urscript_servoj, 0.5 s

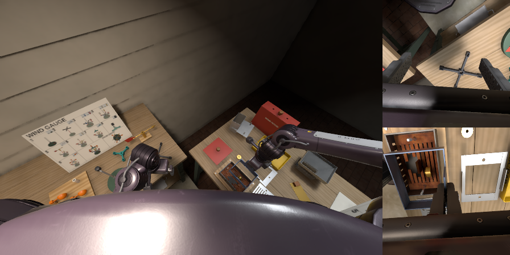R joints 73 69 -114 112 -55 -19 -92, 333 -311 159, -1 0 -100, 64 -77 0, 3. L joints -31 9 -16 135 -5 -103 23, 269 148 234, 0 0 -100, 0 100 0, 110. Torso joints 946. Base. Camera 123 0 843, 54 1 -84, 1 -100 0
servoj([1.2795, 1.2071, -1.9895, 1.9527, -0.9537, -0.3390, -1.6070]) # right
rq_move(249) # right
servoj([-0.5482, 0.1507, -0.2796, 2.3608, -0.0914, -1.7960, 0.4048]) # left
rq_move(0) # left
set_torso([0.946])
set_base([0.000, 0.000, 0.0000])

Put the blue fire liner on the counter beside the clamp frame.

servoj([1.3059, 1.2712, -2.0294, 1.6089, -0.8654, -0.0961, -1.9404]) # right
rq_move(254) # right
servoj([-0.5489, 0.1484, -0.2767, 2.3616, -0.0909, -1.7964, 0.4007]) # left
set_base([0.000, 0.000, 0.0002])
